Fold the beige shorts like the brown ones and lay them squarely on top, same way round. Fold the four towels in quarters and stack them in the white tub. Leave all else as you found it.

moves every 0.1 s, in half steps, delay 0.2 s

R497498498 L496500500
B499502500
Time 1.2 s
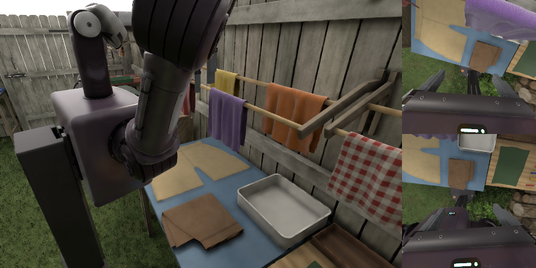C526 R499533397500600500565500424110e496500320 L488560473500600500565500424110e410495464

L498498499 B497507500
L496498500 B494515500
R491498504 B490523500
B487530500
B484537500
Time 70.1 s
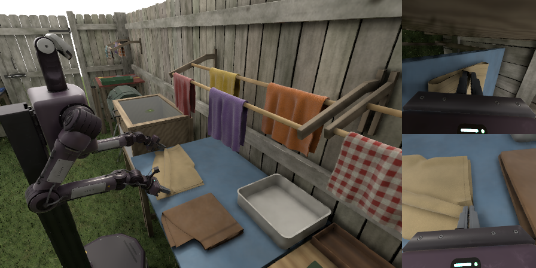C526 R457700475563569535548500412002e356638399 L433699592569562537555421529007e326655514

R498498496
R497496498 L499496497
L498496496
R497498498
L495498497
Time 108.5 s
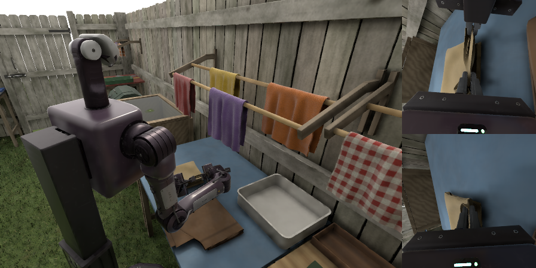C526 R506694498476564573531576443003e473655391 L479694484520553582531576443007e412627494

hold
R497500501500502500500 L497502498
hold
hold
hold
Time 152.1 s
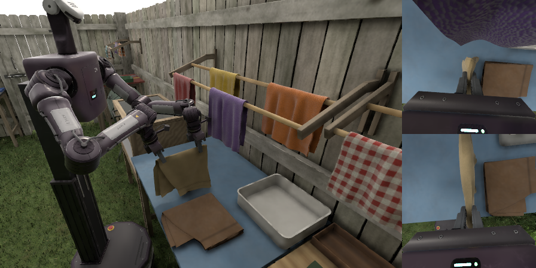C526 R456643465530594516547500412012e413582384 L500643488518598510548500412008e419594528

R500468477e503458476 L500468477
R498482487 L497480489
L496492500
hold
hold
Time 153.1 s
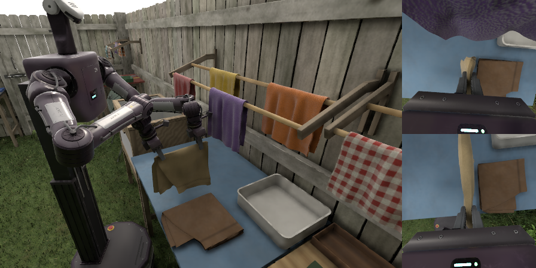C526 R456636459530594516547500412012e413574379 L500636482518598510548500412008e420591524

hold
hold
R497498501
hold
hold
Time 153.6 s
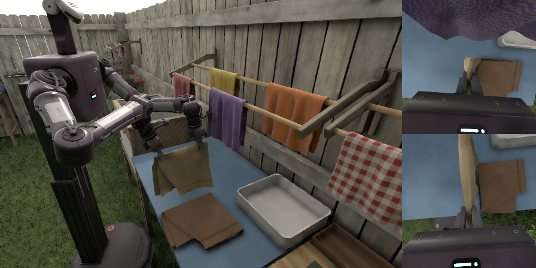C526 R456636459530594516547500412012e413574379 L500636483518598510548500412008e420591524

B501499500
B503494500
B507485500
B511476500
B514468500
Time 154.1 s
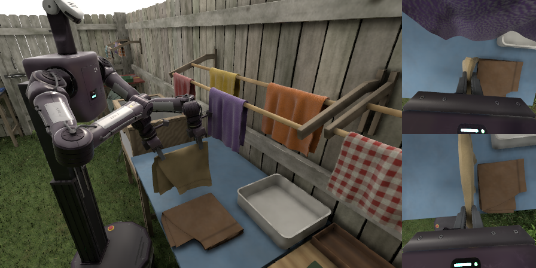C526 R458636457530594515547499412012e414574376 L501636481518598510548500412008e422591522

B517461500
B521455500
B523450500
B524447500
B525445500
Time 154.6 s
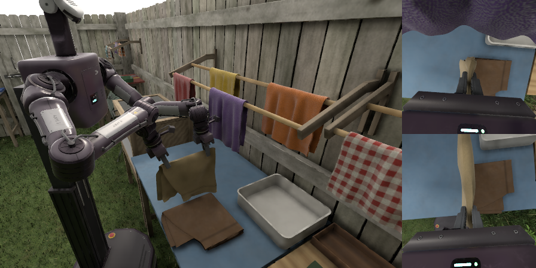C526 R467636438530594516547500412012e425574355 L511636461518598510548500412008e433590500

B526445500
B525446500
B523448500
B522451500
B520456500
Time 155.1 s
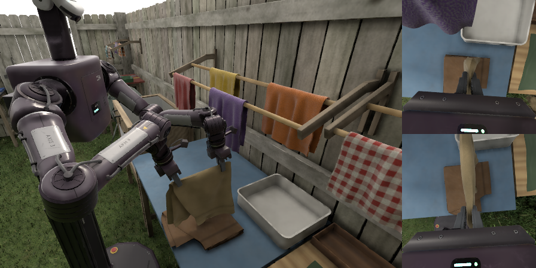C526 R483637408530594516547500412012e440574325 L526636431518598510548500412008e448591470

B517463499
B514470500
B510478500
B506486500
hold
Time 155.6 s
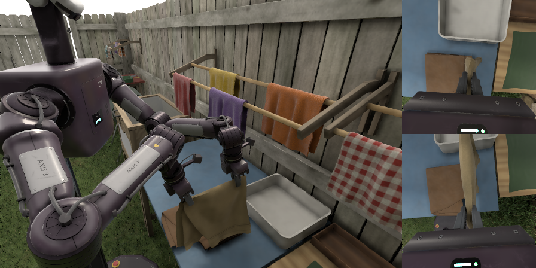C526 R493636387530594516547500412012e450574307 L537636410518598510548500412008e457591452

hold
hold
hold
hold
hold
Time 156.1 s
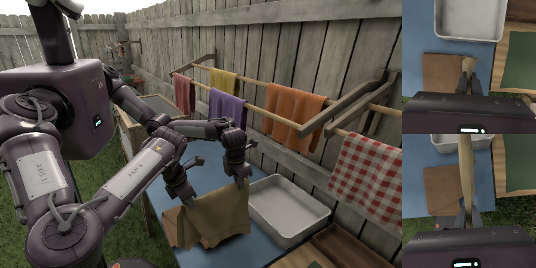C526 R493636386530594516547499412012e450574305 L537636409518598510548500412008e457591451

R498498499 L497498501
hold
hold
hold
hold
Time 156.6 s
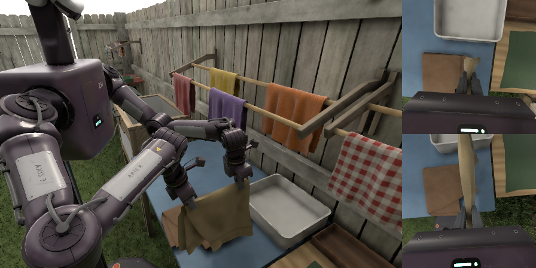C526 R494636385530594516547500412012e450574305 L538636408518598510548500412008e458591450

hold
hold
hold
R496498502
hold
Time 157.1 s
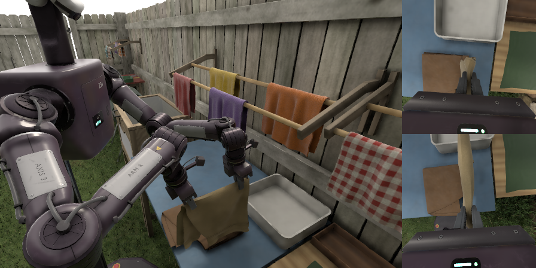C526 R494636385530594516547500412012e450574305 L538636409518598510548500412008e458591450

hold
hold
hold
hold
hold
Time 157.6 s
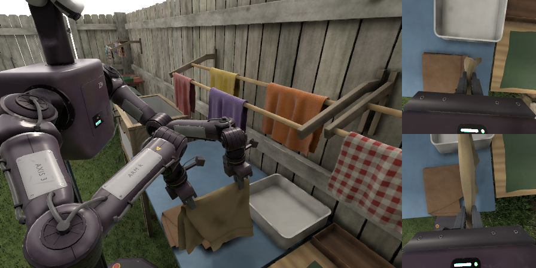C526 R494636385530594516547500412012e450574305 L538636409518598510548500412008e458591450

hold
hold
hold
hold
hold
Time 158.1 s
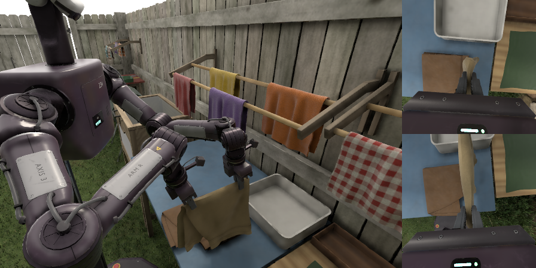C526 R494636385530594516547500412012e450574305 L538636409518598510548500412008e458591450

hold
hold
hold
hold
hold
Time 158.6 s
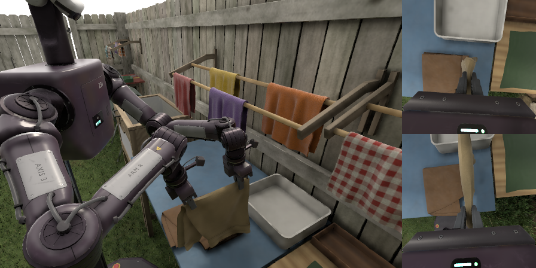C526 R494636385530594516547500412012e450574305 L538636409518598510548500412008e458591450

hold
hold
hold
hold
hold
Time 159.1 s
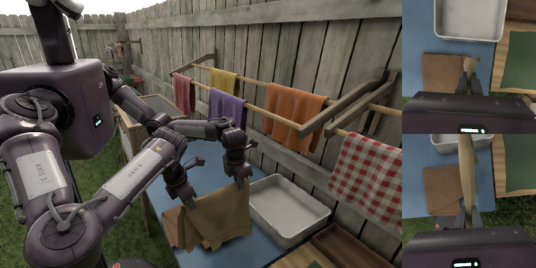C526 R494636385530594516547500412012e450574305 L538636409518598510548500412008e458591450

R492506509 L492506509
R490512517e509502508 L488514516
R488516521e512496507 L486516520
R488516521e511496504 L486516520
R489518519500498500500e510496503 L488518521
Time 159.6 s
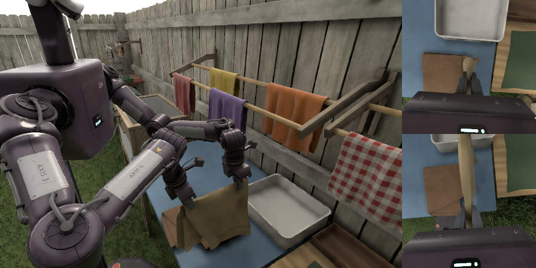C526 R493638387530594516547500412012e452574307 L536638410518598510548500412008e456594452

R488520521e513498510 L486522520
R488520521e512502512 L486520520
R485522521e510510515 L486522524498500499500
R486524524498500499500 L486522524
R485526526 L483526525498500499500
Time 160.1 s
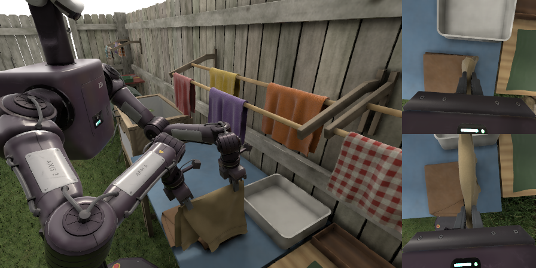C526 R490644392530594516548500412012e455574310 L534644415519598510548500412008e453599456

R485526526498500499500 L485526526498500499500
R483526525497500498500 L485528526498500499500
R482528527 L483528525496500500500
R484530528 L483528529
R484530528498500499500 L483530529498500499500
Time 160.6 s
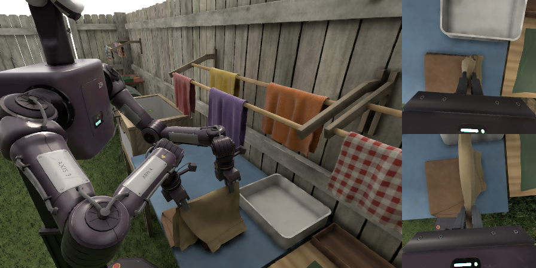C526 R487652399531594514548497412012e457580316 L530652422520598508547498412008e448604462

R484528528 L483530529
R484530528498500499500 L484530528498500499500
R484530528498500496500 L484530528497500498500
R482528527 L484530528
R482528527498500499500 L484528528498500499500
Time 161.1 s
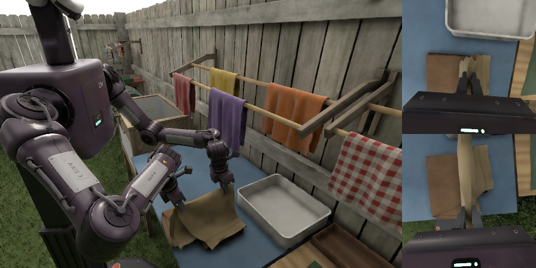C526 R483661406532594513548496412012e458586323 L526661429520598506548496412008e443609470

R484528528 L484528528497500498500
R484528528498500499500 L482528527
R483528525497500498500 L483528525497500498500e491502534
R483526525495500497500 L485526526497500498500
R485526526495500497500 L484528528495500497500
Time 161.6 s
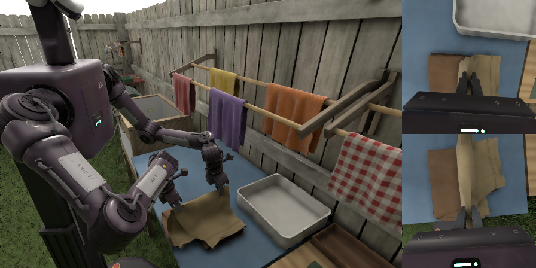C526 R479670413533594511548493412012e458592331 L522670436522598504547493412008e438611479

R484528528497500498500 L485526526495500497500
R482528527497500498500 L485526526495500497500
R483526525495500497500 L483528525495500497500
R485526526495500497500 L485526526495500497500
R485526526497500498500 L485526526495500497500
